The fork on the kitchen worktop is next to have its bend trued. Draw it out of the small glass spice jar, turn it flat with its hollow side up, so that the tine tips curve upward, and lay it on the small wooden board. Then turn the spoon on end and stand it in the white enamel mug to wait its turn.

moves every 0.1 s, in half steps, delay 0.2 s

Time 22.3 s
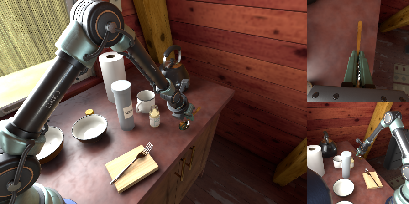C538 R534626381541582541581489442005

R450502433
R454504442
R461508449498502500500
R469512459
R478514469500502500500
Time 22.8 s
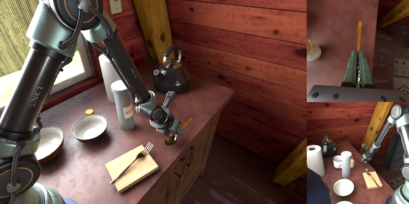C538 R521627364541582540580489441005

R484516478
R488514487
R495508495
R498504498
hold
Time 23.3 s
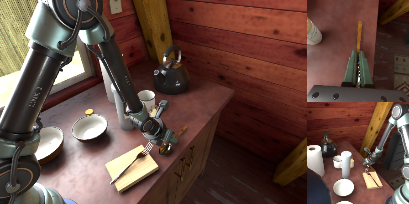C538 R516630358542582540579489440005

R500500500
R500500500500500500521
hold
hold
hold
R500500500500500502500
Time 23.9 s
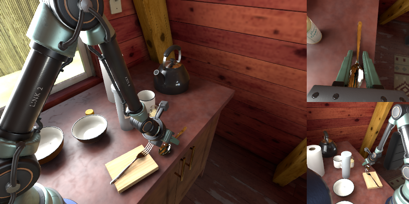C538 R516630358542582540579489440026

R500498502495500507500
R502496502489500512500
R504496503482500517500
R504498503479500522500
R502496502477500526500
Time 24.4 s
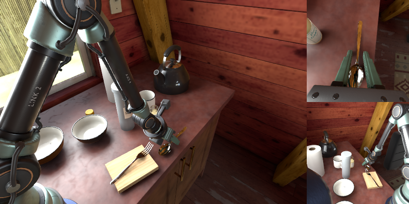C538 R516630358538585536579490440026

R502496502474500528500
R502496502474498528500
R502498502474498528500
R500498502474500528500
R502496502474500528500
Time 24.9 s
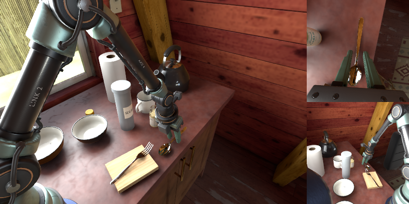C538 R517629359517597517581495442026

R502496502474500528500
R502498502472500529500
R500498502472500529500
R501498504474500528500
R501498504475500526500
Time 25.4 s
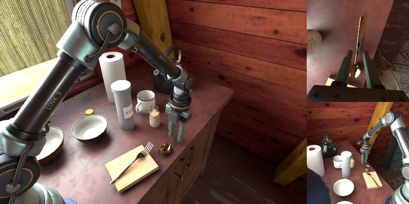C538 R518628359492599493582502442026

R502498502475500526500
R502498502477500524500
R504498503479500522500
R504498503484500517500
R502498500489500512500
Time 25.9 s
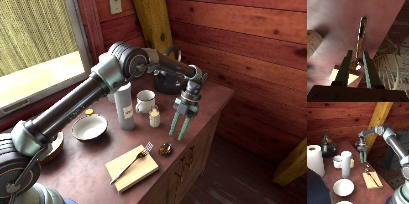C538 R518628360469590470580508441026

R500498500495500507500
hold
R500500502500500500500
hold
hold
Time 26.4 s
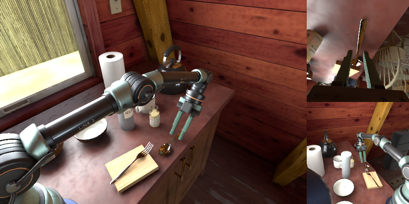C538 R518628360461584462580510440026

R500506500
R500512500
R500514500
R500510500
hold
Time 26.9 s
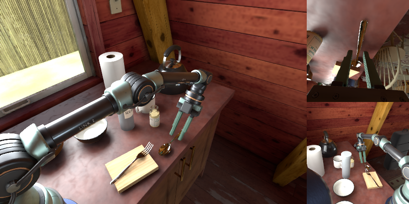C538 R518629361461584462580510440026

hold
R500500500500500500474
hold
hold
hold
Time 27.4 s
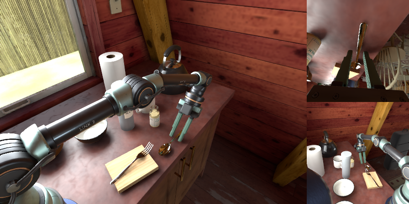C538 R518630361461584462580510440026

hold
hold
R500490500
R500480500
R500468500502500498500
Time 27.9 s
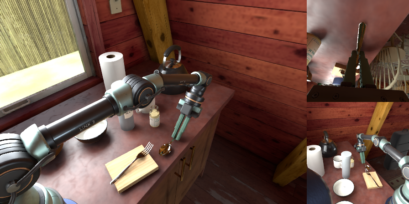C538 R518630361461584462580510440007

R498458502503500496500
R496448507507498493500
R495442517513496488500
R491434527517492485500
R486430532518490483500
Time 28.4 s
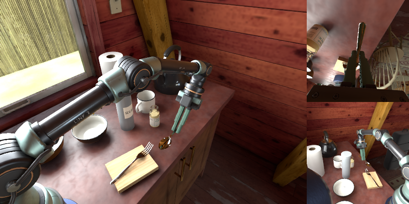C538 R518620362465587465581509442007

R482428539520490482500
R481430545522488480500
R478432551525486478500
R475434554527486479500
R472436558527486479500
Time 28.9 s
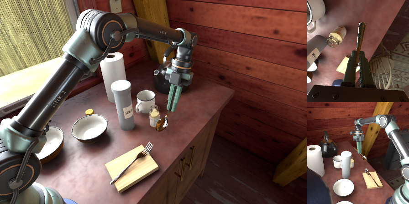C538 R513602372483597480587505451007

R472440560526486481500
R471444562528484481500
R469446565528484481500
R464450568530484482500
R461454572530484483500
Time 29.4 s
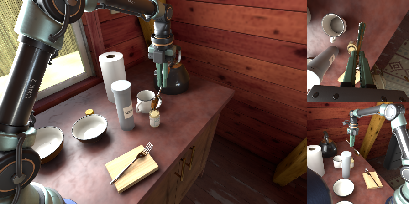C538 R506586387503600504593499464007

R458462577530484483500
R456474579527484485500
R455496575527484487500
R458518569525486489500
R469538551520490492500
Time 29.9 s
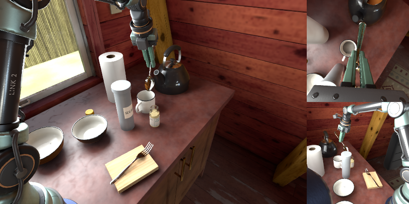C538 R495576407515594531597493477007

R479550533516494493500
R489550516511496496500
R496540507
R498524502
R500510500
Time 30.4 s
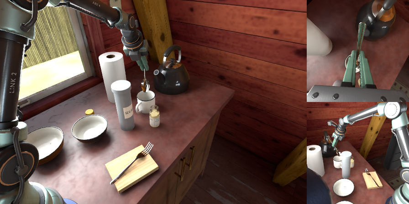C538 R490587416518587545598489482007

hold
hold
R500520502
R500540502
R499554504
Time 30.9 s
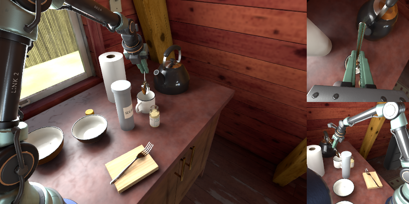C538 R490589417518587545598489482007

R499556504
R499554504
R500548502
R502540502
R502534502
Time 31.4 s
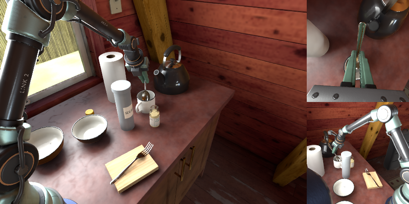C538 R489603418518587545598489482007

R500524502
R500518502500500500515
R500510500
hold
R500500500
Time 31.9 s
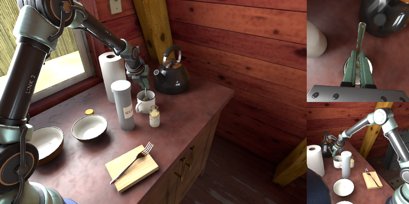C538 R490610418518587545598489482018

hold
hold
R498474491498500500500
R493448482496500501500
R491430476491500502500
R489428473489500504538
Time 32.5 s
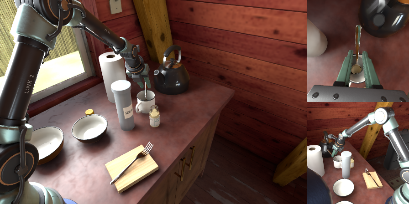C538 R489607417518588545598489483022

R489424471487500506500
R487428471487500506500
R489440473487500506500
R492454480489500504500
R496474489
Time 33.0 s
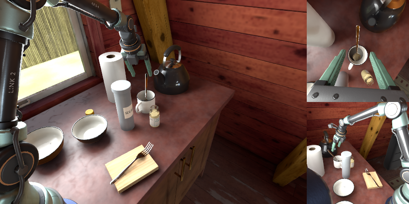C538 R486588410514592536598492484060

hold
hold
hold
R500500500
hold
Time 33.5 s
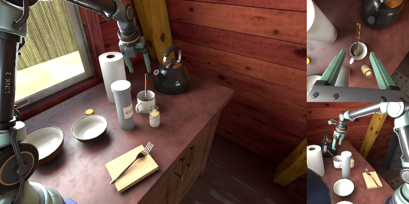C538 R486583408513594532598492484060

hold
hold
hold
hold
hold
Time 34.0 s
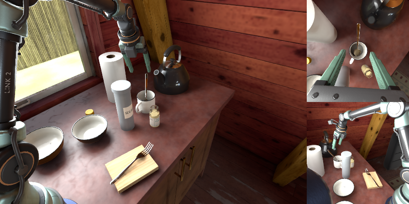C538 R486583408513594532598492484060

hold
hold
hold
hold
hold
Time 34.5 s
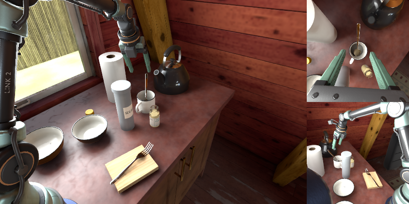C538 R486583408513594532598492484060

hold
hold
hold
hold
hold
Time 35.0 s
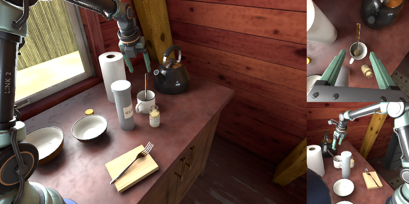C538 R486583408513594532598492484060

done
